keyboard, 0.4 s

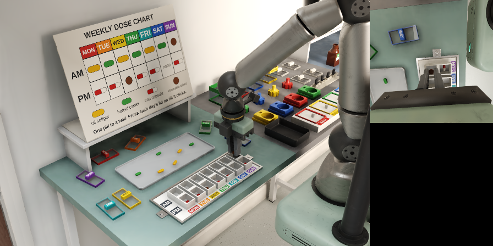R 142 720 1062, 9 99 9, 70 0 -71, 12. Base. Camera 1616, 0 51 86, 100 1 0

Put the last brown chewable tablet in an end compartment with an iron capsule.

> f5 w1 x1
